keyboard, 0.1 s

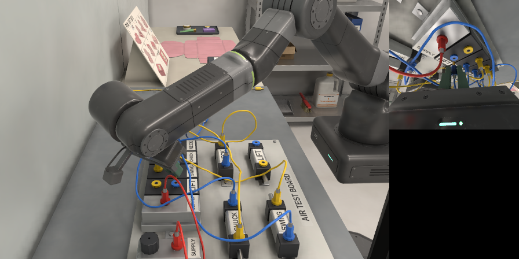R -45 420 622, 33 82 48, -82 0 57, 12. Base. Camera 524, 0 47 88, 100 0 0

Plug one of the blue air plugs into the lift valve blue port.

> x12
